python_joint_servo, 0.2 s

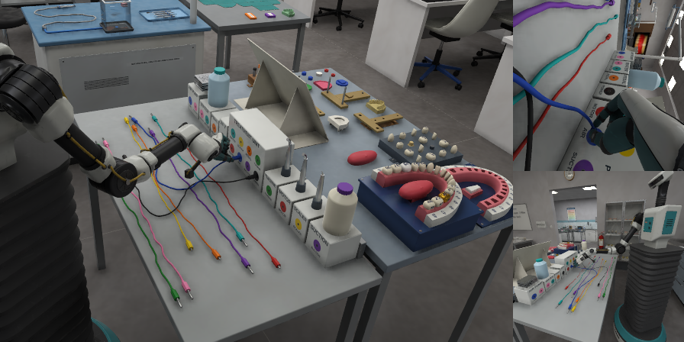R joints 26 8 68 31 -37 -93, 660 -285 52, 68 -40 -62, 50 86 0, 0, tips 16 37 123, 16 57 125, 7 43 68, -10 41 61, -22 40 55. Torso joints 430. Base. Camera -599 -1053 1022, 73 38 -57, 52 -85 9
arm.servo_j([0.450, 0.134, 1.190, 0.542, -0.643, -1.621])
arm.gripper.move(0.000)
arm.move_thumb(0.016, 0.037, 0.123)
arm.move_index(0.016, 0.057, 0.125)
arm.move_middle(0.007, 0.043, 0.068)
arm.move_ring(-0.010, 0.041, 0.061)
arm.move_little(-0.022, 0.040, 0.055)
torso.move(0.430)
base.move(0.000, 0.000, 0.000)

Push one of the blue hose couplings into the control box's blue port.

arm.servo_j([0.449, 0.134, 1.193, 0.540, -0.644, -1.620])
arm.gripper.move(0.010)
arm.move_thumb(0.015, 0.028, 0.124)
arm.move_index(0.015, 0.065, 0.126)
arm.move_middle(0.006, 0.044, 0.073)
arm.move_ring(-0.010, 0.041, 0.065)
arm.move_little(-0.021, 0.039, 0.059)
